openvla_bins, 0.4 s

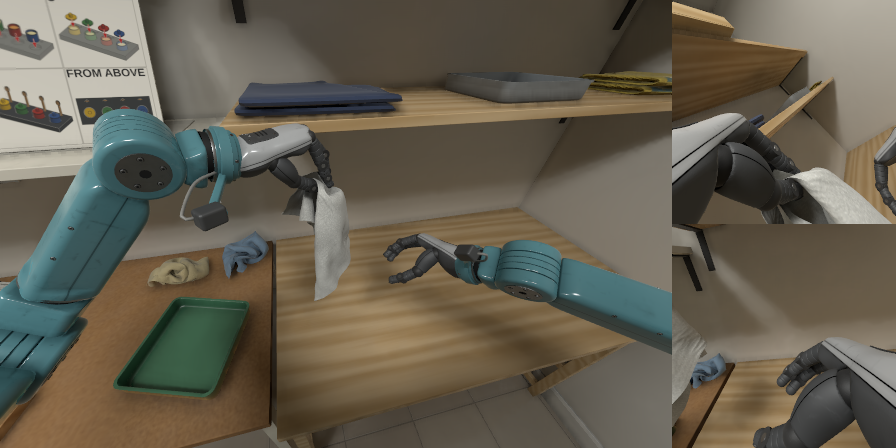R 121 89 480, -75 49 44, 7 -60 79, 52, tips 15 14 125, 21 80 126, 4 80 126. L -21 -68 362, 50 38 78, -62 78 2, 0, tips 15 -37 125, 22 -50 126, 5 -50 126. Base. Head -12 38. Camera 633, 0 -79 -62

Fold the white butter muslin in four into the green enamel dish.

112 137 135 122 83 139 137 128 128 128 128 128 128 128 128 128 126 125 127 128 149 147 0 128 128 128 128 128 128 128 128 128 128 128 128 128 128
